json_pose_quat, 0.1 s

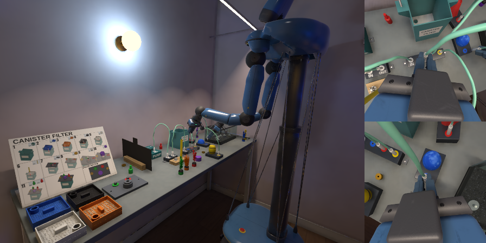R 505 -7 890, 50 33 -80, 56 -83 1, 10. L 532 241 977, 55 -25 -80, -41 -91 0, 10. Base. Camera -294 1345 1294, 63 -76 -17, -77 -64 3
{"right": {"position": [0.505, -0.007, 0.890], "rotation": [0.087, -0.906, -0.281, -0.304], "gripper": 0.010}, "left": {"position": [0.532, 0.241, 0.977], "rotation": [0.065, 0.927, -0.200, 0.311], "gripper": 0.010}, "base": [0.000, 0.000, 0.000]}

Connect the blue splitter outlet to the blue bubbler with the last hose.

{"right": {"position": [0.508, -0.003, 0.881], "rotation": [0.088, -0.908, -0.267, -0.311], "gripper": 0.000}, "left": {"position": [0.536, 0.246, 0.927], "rotation": [0.064, 0.927, -0.187, 0.320], "gripper": 0.000}}
